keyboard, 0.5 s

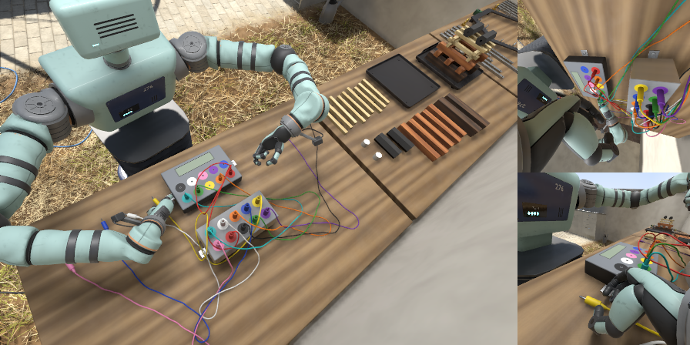R -215 750 260, -43 81 40, 68 0 73, 11, tips 14 23 90, 14 56 92, 5 36 62. L 85 553 312, -37 9 -92, 64 -69 -33, 11, tips 14 -23 90, 14 -56 91, 6 -37 62. Base. Camera 1584, 12 88 46, 99 -14 0

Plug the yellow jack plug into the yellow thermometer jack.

R> a6 f8 w6 L> x1
